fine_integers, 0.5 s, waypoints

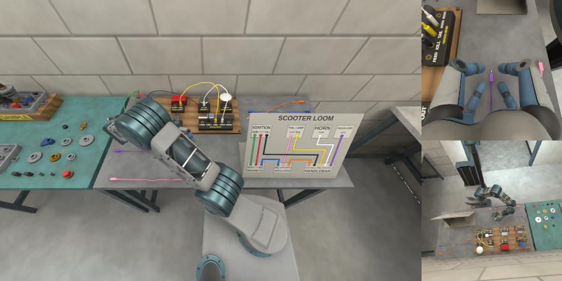R 395 286 908, 2 -67 -74, -72 50 -48, 43, tips 0 -31 157, 31 0 157, 0 31 157, -32 0 158. Base. Head 2 56. Camera 11 166 1536, 55 2 -83, 3 -100 0
39497,28637,90766,10694,-24853,9753,4344,0,-3140,15736,3112,0,15713,0,3104,15712,-3177,0,15770,0,0,0,316,9822

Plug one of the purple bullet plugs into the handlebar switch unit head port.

39552,27908,88721,10694,-24903,9697,3421,0,-2640,15736,2712,0,15713,0,2704,15712,-2577,0,15770,-1,0,0,313,9821
